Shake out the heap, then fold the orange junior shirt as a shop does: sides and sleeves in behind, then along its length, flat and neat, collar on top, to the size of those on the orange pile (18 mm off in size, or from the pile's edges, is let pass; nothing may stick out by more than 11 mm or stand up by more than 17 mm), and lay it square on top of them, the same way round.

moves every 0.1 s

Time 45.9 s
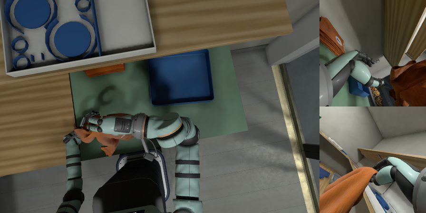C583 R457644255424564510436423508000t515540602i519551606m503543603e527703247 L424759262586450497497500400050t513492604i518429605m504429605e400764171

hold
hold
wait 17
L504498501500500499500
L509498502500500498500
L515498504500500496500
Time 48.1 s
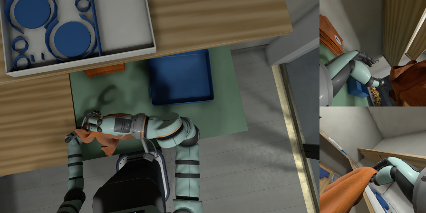C583 R457644255424564510436423508000t515540602i519551606m503543603e527703247 L427759263585448497497500400050t513492604i518429605m504429605e401763171

L519498506500501494500
L522497507500501493500
L525496507500501493500e510497510
L525495506499501493500e506497508
L523493505499501493500e507496509
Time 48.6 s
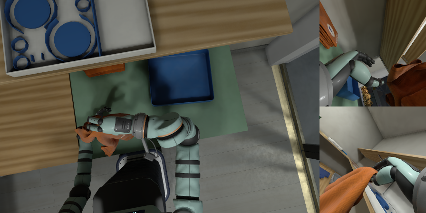C583 R457644255424564510436423508000t515540602i519551606m503543603e526703247 L439757267577437496495500400050t513492604i518429605m504429605e408762176

L522492504500501493500e508496509
L522493503500501493500e508496509
L521491503500501495500e506497507
L519489502500500497500e504498504
L518487501e503499500
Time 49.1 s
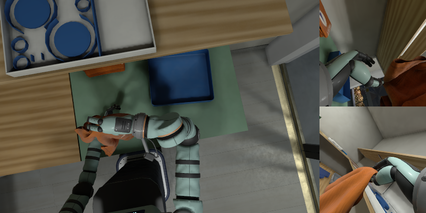C583 R457644255424564510436423508000t515540602i519551606m503543603e526703247 L451753269571429495494500400050t513492604i518429605m504429605e411761180

L518484499e502500499
L518481498e501501498
L517480498e500501498
L514480497e499501498
L511482497e499500498
